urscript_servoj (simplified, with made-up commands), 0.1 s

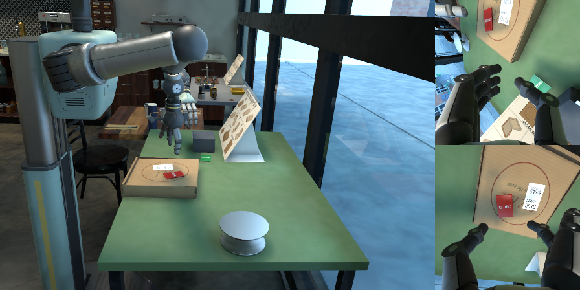R joints 106 12 -106 125 -68 5 92, 352 1 974, -1 4 -100, -33 94 4, 70, tips 0 -44 144, 23 98 134, 0 43 145, -23 102 129. L joints 96 89 -109 127 -45 17 55, 413 254 984, 17 -64 -75, -19 72 -66, 24, tips 0 22 145, 23 -20 146, 0 -20 147, -23 -20 147. Torso joints 774. Base. Camera 410 -1235 1459, 8 93 -36, 100 -7 4
right: servoj([1.8452, 0.2066, -1.8559, 2.1776, -1.1899, 0.0835, 1.6127])
right: rq_move(114)
right: set_thumb([0.000, -0.044, 0.144])
right: set_index([0.023, 0.098, 0.134])
right: set_middle([0.000, 0.043, 0.145])
right: set_ring([-0.023, 0.102, 0.129])
left: servoj([1.6692, 1.5478, -1.9105, 2.2118, -0.7925, 0.3002, 0.9519])
left: rq_move(207)
left: set_thumb([0.000, 0.022, 0.145])
left: set_index([0.023, -0.020, 0.146])
left: set_middle([0.000, -0.020, 0.147])
left: set_ring([-0.023, -0.020, 0.147])
set_torso([0.774])
set_base([0.000, 0.000, 0.0000])

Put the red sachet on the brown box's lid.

right: servoj([1.8439, 0.2078, -1.8560, 2.1741, -1.1908, 0.0876, 1.6083])
right: rq_move(113)
right: set_thumb([0.000, -0.045, 0.144])
right: set_index([0.023, 0.103, 0.129])
right: set_middle([0.000, 0.043, 0.146])
left: servoj([1.6696, 1.5461, -1.9102, 2.2113, -0.7926, 0.2997, 0.9534])
left: rq_move(206)
left: set_index([0.023, -0.019, 0.146])
left: set_ring([-0.023, -0.020, 0.146])
set_base([0.000, 0.000, -0.0001])
